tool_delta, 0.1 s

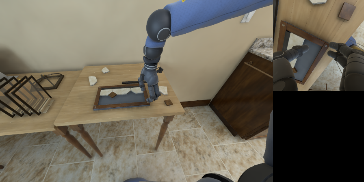R 58 422 428, -3 100 4, 48 5 -88, 60, tips 0 -41 168, 15 41 170, -15 40 170. Base. Head -6 43. Camera 485, 0 68 73, 100 0 0

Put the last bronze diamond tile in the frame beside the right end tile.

R545536499497501512502t500498500i500499500m500500500 B500500500
